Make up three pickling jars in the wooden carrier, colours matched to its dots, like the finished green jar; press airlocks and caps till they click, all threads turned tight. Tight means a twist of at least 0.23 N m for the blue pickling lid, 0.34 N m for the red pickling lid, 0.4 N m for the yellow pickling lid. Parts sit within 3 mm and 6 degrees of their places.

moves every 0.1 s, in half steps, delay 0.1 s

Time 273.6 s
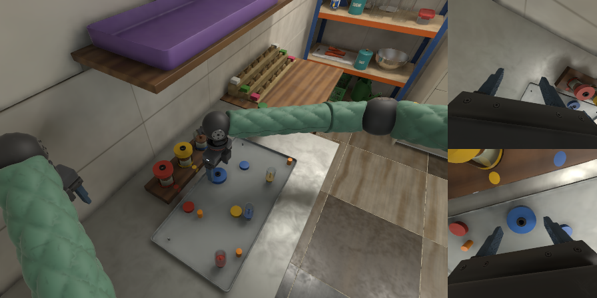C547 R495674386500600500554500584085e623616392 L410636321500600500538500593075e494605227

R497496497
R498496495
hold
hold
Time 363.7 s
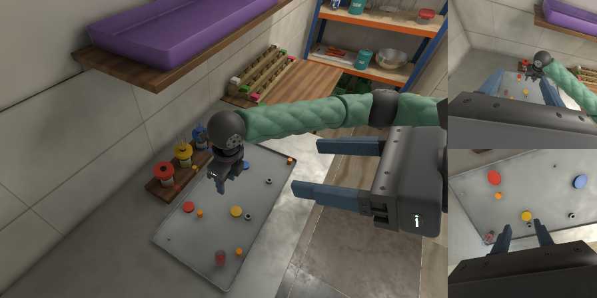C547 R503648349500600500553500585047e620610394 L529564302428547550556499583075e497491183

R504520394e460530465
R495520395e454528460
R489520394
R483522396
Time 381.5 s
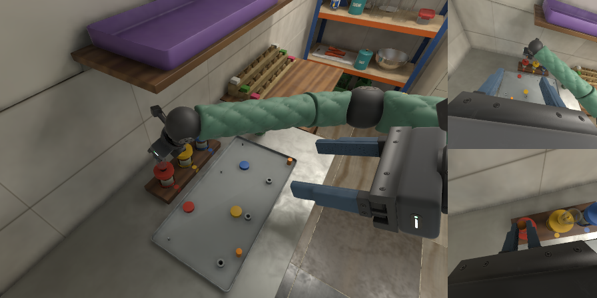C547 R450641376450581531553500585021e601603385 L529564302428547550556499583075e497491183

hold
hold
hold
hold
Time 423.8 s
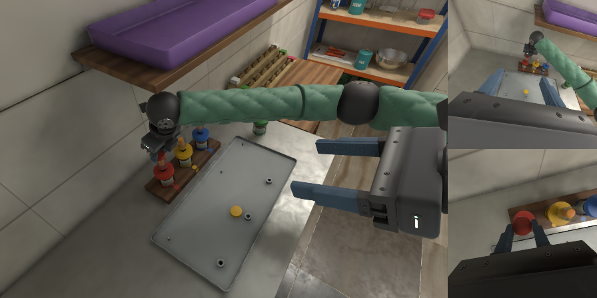C547 R450641376471594518553500585037e592596381 L529564302428547550556499583075e497491183

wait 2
R503502499
R503498499
R503494499
R503490499
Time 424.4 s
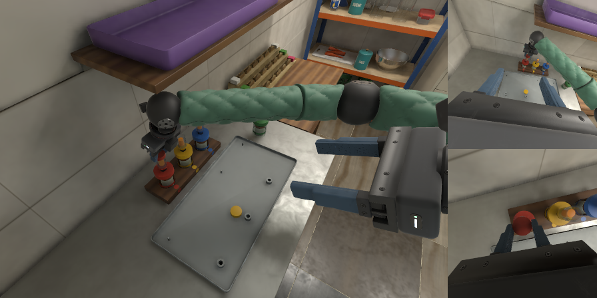C547 R450641376471594518553500585037e592595381 L529564302428547550556499583075e497491183

R503488499
hold
hold
hold
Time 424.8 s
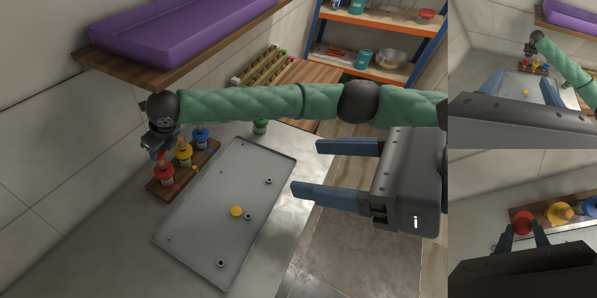C547 R450640376471594518553500585037e592595381 L529564302428547550556499583075e497491183

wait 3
R501500496
R501504496
R503504497
R503504499
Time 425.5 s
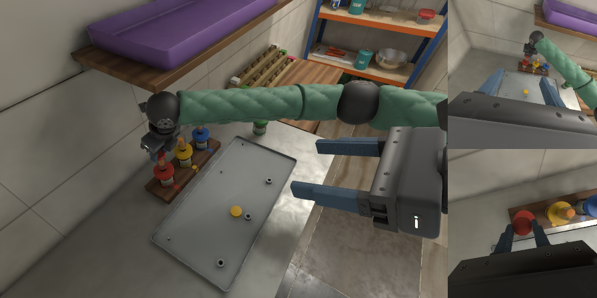C547 R450641376471594518553500585037e592595381 L529564302428547550556499583075e497491183

R503504499
R501502498
hold
hold
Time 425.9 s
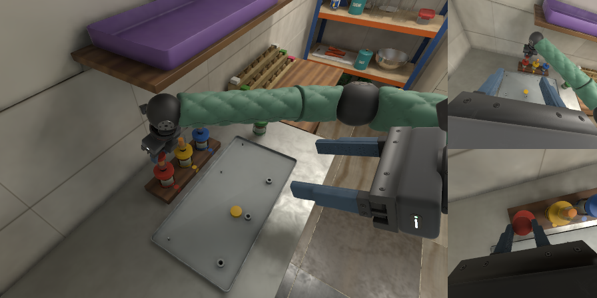C547 R450643376471594518553500585037e592596380 L529564302428547550556499583075e497491183

hold
R503502499
R503510499
R500516500
R500522500
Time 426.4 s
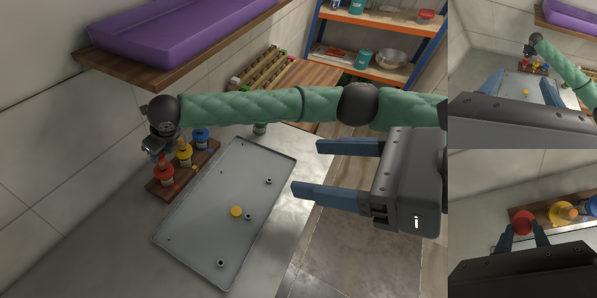C547 R450643376471594518553500585037e592597380 L529564302428547550556499583075e497491183

R500528500
R500532500
R499532502
hold
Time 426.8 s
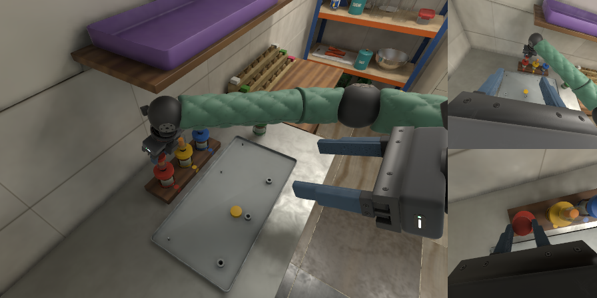C547 R449644376470593519553500585038e592597380 L529564302427547550557499582075e497491183

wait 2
R503518499
R503508497
R503498497
R506490496
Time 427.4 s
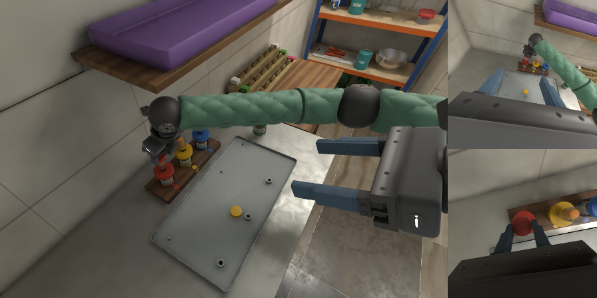C547 R449644376470593519553500585038e592598380 L529564302428547550556499583075e496492183

R506488496
hold
hold
hold
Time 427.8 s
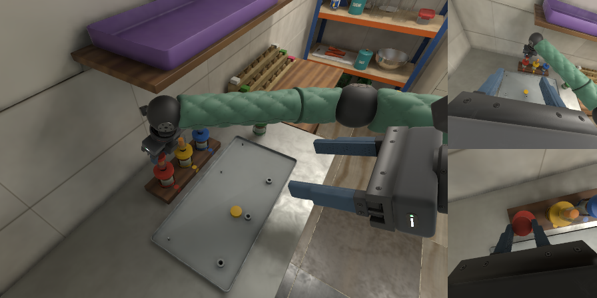C547 R449644376471594518553500585038e592597380 L528564302428547550556499583075e497491183

hold
hold
hold
R500496500
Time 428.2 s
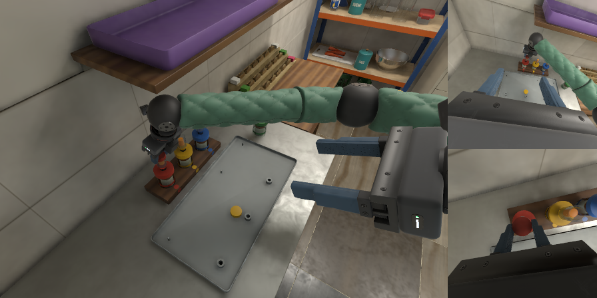C547 R450643376471594518553500585038e593597380 L529564301428547550556499583075e497491183

hold
R501496498
R501500498
R503502499e484498487
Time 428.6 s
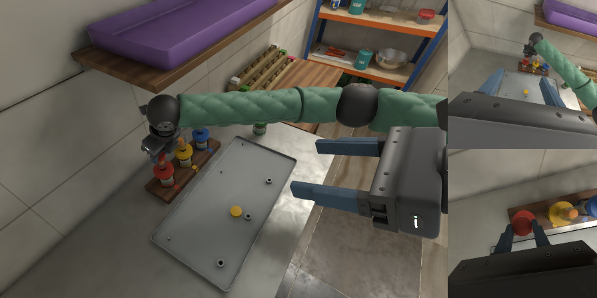C547 R449644376471594518553500585038e592597380 L529564302428547550556499583075e497491183

R503500499500500500512
R503498499
hold
hold
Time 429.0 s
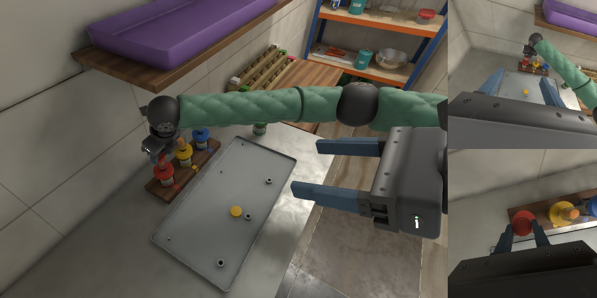C547 R449644376471594518553500585044e592596380 L529564301428547550556499583075e497491183

R503496499
R503486497
R508474497
R527472487
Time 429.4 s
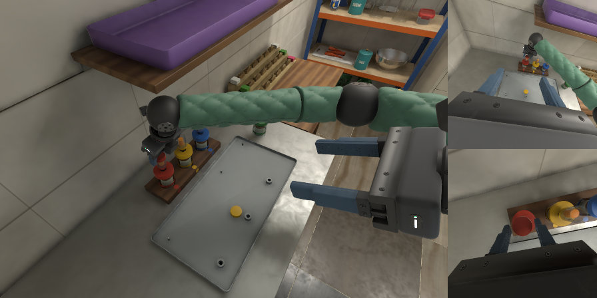C547 R450644376471594518553500585050e592596380 L529564302428547550556499583075e497491183

R549480479502500501503
R575500470
R589518460e556530531
R598534455e561532531
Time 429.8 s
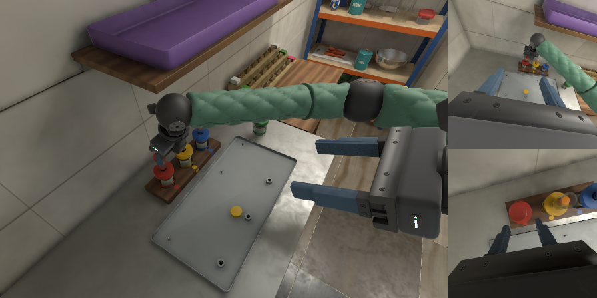C547 R459640372470594519553499585053e600597386 L529564302428547550557499582075e497491183

R595540456498500499500e559534526
R593546456e556536520
R593550457499500497503
R591554457
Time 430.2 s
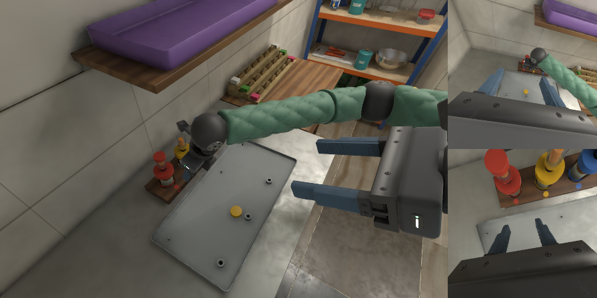C547 R479649363470594519553500585053e615604393 L529564302428547550557499583075e497491183

R587554460
R587560460
R585562461e551532507
R574562465
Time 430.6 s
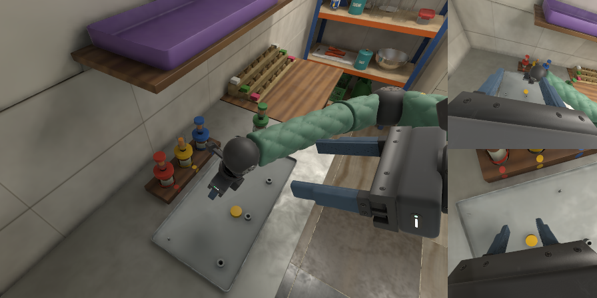C547 R498661355471594519553500585056e628612397 L529564302428547550557499582075e497491183

R561556471
R538546481
R517530490
R504514495
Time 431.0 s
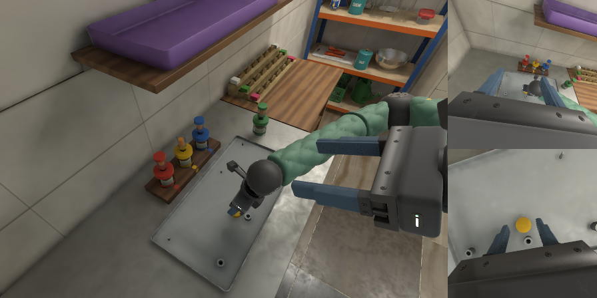C547 R510673349471594519553500585056e637617398 L529564302428547550556499583075e497491183

R501502498
hold
hold
hold
hold
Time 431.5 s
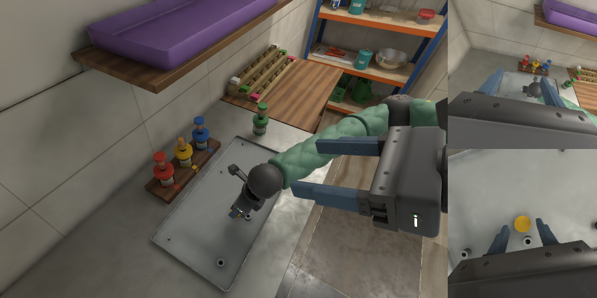C547 R511675349471594518553500585056e638618398 L529564302428547550556499583075e497491183

hold
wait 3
R499510497
R497522497499500502500
R499528497
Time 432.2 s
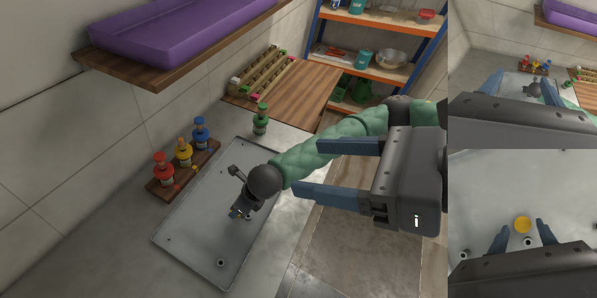C547 R511677349471594518553500585056e638618397 L529564302428547550556499583075e497491183

R501524498
R501514498
hold
hold
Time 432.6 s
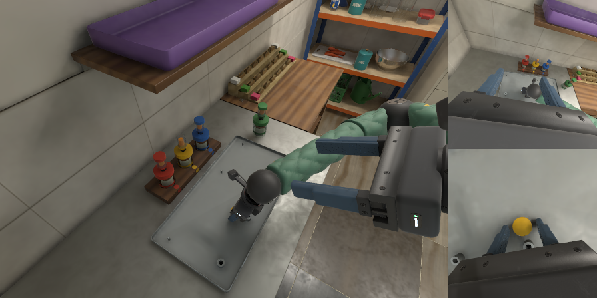C547 R510682349471594518553500585056e639621396 L529564302428547550556499583075e497491183

R501496496500500500474
hold
hold
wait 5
R501484498
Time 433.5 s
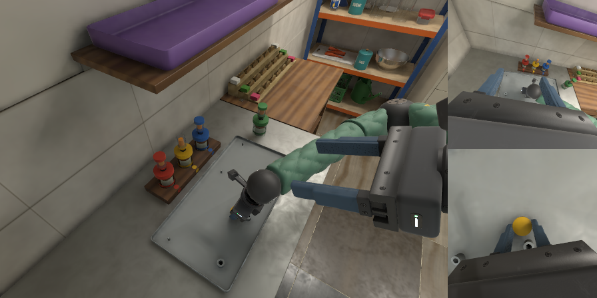C547 R510682349471594518553500585038e639621396 L529564302428547550556499583075e497491183

R499468502e488484504
R488444513
R474426528
R459422544
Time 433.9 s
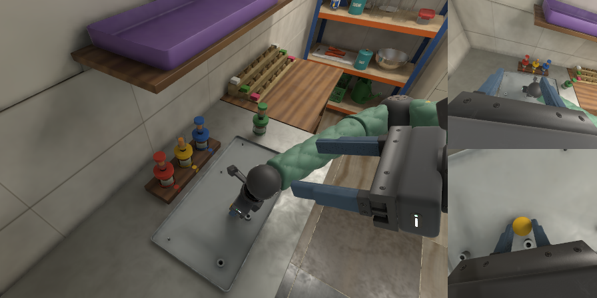C547 R509676350471594518553501585038e638618398 L529564302428547550556499583075e497491183

R445422556
R438428563e455462499
R435432566502500501500e451460498
R433436570e449466493
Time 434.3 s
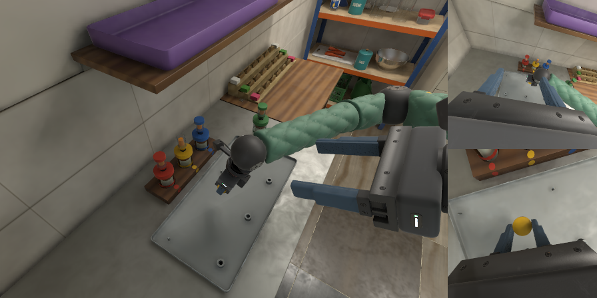C547 R498660361471594518553501585038e631610399 L529564302428547550556499583075e497491183

R435440571e446468489
R432442572
R430446573
R430452573
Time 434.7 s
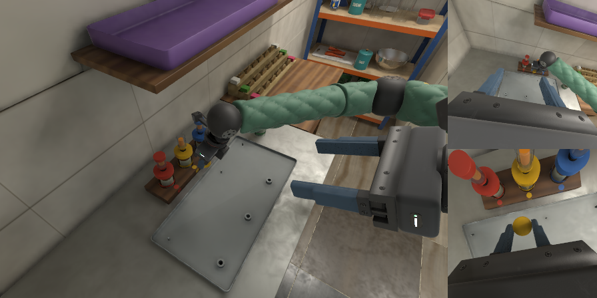C547 R483648377471594518553500585038e622602398 L529564302427547550556499583075e497491183

R429456575
R437468565e434472471
R447480556
R466496536
